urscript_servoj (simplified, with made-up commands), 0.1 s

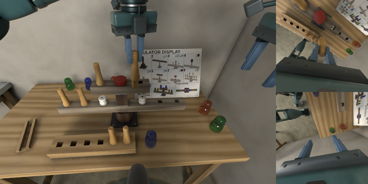R joints 125 63 -91 108 -65 112 -39, 371 -297 377, 1 0 -100, 100 -1 1, 66. L joints 117 11 -90 72 115 -103 87, 464 10 375, -1 0 -100, 38 -92 0, 21. Torso joints 355. Base. Head 0 40. Camera 114 0 533, 77 0 -64, 0 -100 0
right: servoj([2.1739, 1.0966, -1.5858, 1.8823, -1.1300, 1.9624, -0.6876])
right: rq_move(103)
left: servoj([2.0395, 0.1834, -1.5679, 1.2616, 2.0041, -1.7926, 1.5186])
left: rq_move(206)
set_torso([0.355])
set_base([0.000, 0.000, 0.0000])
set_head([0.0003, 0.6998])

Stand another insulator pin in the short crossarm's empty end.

right: servoj([2.1740, 1.0956, -1.5858, 1.8825, -1.1297, 1.9627, -0.6865])
left: rq_move(220)
set_base([0.015, 0.026, -0.0583])
set_head([0.0032, 0.7017])
